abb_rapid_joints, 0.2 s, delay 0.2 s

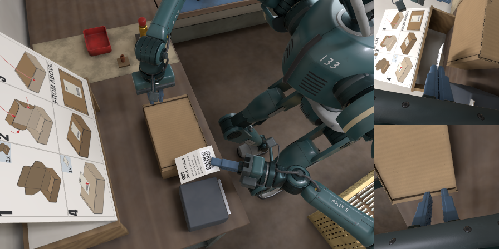R joints 114 19 -119 79 -63 75 -40, 529 -103 875, 0 0 -100, 100 -1 0, 18. L joints 32 75 -60 139 -29 -28 -172, 435 155 890, 83 -55 -11, -13 0 -99, 0. Torso joints 263. Base. Camera 622 376 1591, -19 -44 -88, -94 33 4
T_ROB_R: MoveAbsJ [113.8,19.4,-119.4,78.6,-62.9,75.4,-39.6], vmax, fine, tool0;
T_ROB_R: g_MoveTo 17.7;
T_ROB_L: MoveAbsJ [32.3,75.2,-60.4,139.2,-29.2,-28.2,-172.0], vmax, fine, tool0;
T_ROB_L: g_MoveTo 0.2;
Set_torso [262.9];
Set_base [0.0,0.0,0.0];

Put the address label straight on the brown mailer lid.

T_ROB_R: MoveAbsJ [113.7,19.4,-119.4,78.6,-62.9,75.4,-39.6], vmax, fine, tool0;
T_ROB_L: MoveAbsJ [57.7,65.1,-87.8,139.3,-27.9,-42.2,-172.1], vmax, fine, tool0;
T_ROB_L: g_MoveTo 0.0;
